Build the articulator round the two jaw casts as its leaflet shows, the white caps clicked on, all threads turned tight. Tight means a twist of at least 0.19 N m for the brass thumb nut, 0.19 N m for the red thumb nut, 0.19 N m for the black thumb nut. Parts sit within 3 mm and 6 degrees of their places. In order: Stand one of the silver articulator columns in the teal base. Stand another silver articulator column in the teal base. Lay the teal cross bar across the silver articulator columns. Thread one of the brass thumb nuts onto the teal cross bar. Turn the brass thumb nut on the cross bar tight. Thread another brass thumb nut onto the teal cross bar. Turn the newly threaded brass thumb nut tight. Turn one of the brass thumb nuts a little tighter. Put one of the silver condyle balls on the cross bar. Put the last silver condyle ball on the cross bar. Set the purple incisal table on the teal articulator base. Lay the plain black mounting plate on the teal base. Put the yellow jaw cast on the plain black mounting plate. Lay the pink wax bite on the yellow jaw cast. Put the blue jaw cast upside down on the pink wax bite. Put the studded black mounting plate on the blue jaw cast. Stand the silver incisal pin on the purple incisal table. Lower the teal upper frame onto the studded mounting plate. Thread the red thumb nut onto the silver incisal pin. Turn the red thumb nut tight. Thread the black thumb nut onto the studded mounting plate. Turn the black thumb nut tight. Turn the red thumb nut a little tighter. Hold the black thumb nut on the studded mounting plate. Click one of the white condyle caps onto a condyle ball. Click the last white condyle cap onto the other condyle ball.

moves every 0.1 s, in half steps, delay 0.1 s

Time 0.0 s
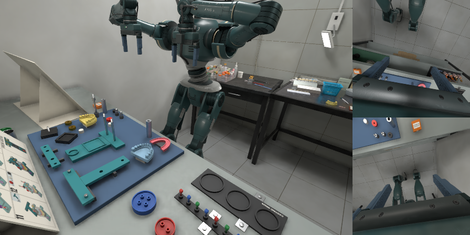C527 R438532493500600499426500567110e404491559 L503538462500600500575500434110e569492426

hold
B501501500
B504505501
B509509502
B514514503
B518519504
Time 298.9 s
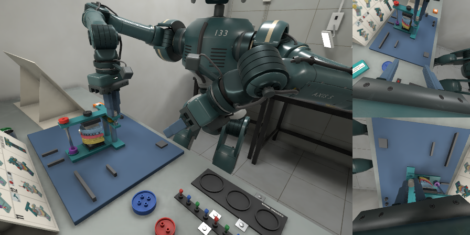C527 R447563378499600499458499409017e418496446 L496553344443571542559501580064e599529338

hold
R500504502
hold
hold
R500500500500500500517
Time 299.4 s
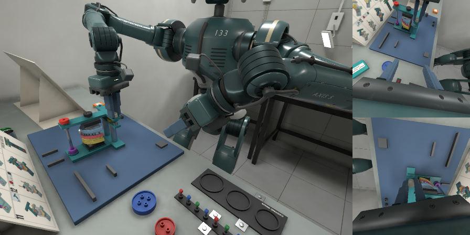C527 R447564378499600499458499409017e417496446 L496553344443571542559501581064e599529338

hold
hold
hold
R500498500
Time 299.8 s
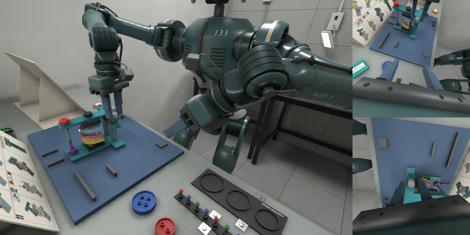C527 R447564378499600499458499409034e417496446 L496553344443571542559501580064e599529338

R496486500
R489472505
R456464521
R424466539
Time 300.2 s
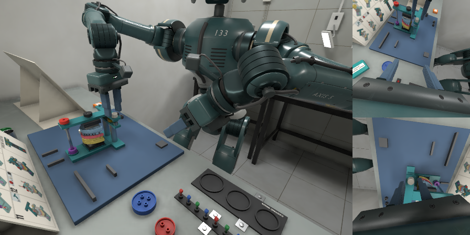C527 R445560379499600499458499409034e416495450 L496553344443571542559501580064e599529338

R397482552500498498500e472500578
R390500556
R390522556
R395544554
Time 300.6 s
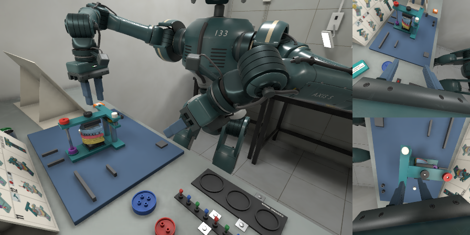C527 R424557390500600499459499409034e411497466 L496553344443571542559501580064e599529338

R407570547
R426590538500498500500
R451604528
R471604515e496534496
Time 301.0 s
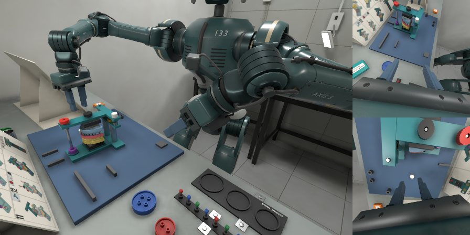C527 R406573399501600499460499408034e408506474 L496553344443571542559501581064e599529338

R487582508500500502500e497526492
R498550502e499516488
R500522500e500508496
R500508500
